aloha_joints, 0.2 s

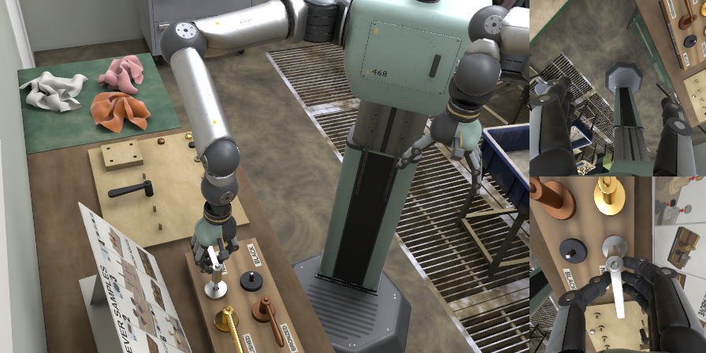R joints 93 46 -113 93 -69 -2 -171, 549 -312 135, 3 -4 -100, 60 -80 5, 9, tips 0 -16 144, 23 14 146, 0 11 146, -23 12 146. L joints 128 33 -96 125 -83 35 -87, 395 117 428, 0 0 -100, 0 -100 0, 126, tips 0 76 145, 23 -74 147, 0 -74 147, -23 -74 147. Torso joints 880. Base. Camera 1307 -10 1160, -71 -18 -68, -31 95 6
[2.242, 0.578, -1.676, 2.190, -1.457, 0.608, -1.525, 1.00, 0.000, 0.076, 0.145, 0.023, -0.074, 0.147, 0.000, -0.074, 0.147, -0.023, -0.074, 0.147, 1.630, 0.806, -1.980, 1.624, -1.211, -0.035, -2.976, 0.07, 0.000, -0.016, 0.144, 0.023, 0.014, 0.146, 0.000, 0.011, 0.146, -0.023, 0.012, 0.146, 0.880, 0.000, 0.000, 0.000]

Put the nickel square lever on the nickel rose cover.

[2.242, 0.579, -1.675, 2.191, -1.457, 0.609, -1.523, 1.00, 0.000, 0.076, 0.145, 0.023, -0.074, 0.147, 0.000, -0.074, 0.147, -0.023, -0.074, 0.147, 1.620, 0.809, -1.981, 1.623, -1.200, -0.042, -2.978, 0.00, 0.000, 0.004, 0.135, 0.023, 0.001, 0.141, 0.000, 0.000, 0.141, -0.023, -0.001, 0.141, 0.880, 0.000, 0.000, 0.000]
